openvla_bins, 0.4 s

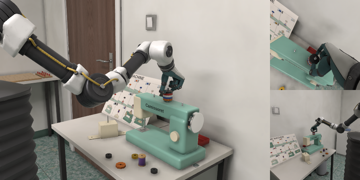R 144 15 1121, -11 94 33, 73 -15 67, 23, tips 17 20 107, 17 73 108, 6 44 64, -10 42 57, -22 41 52. Base. Camera 559, 1 -97 -24

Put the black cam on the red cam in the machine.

128 128 128 128 128 128 96 127 122 131 126 136 131 128 128 133 128 127 131 128 128 130 128 128 128
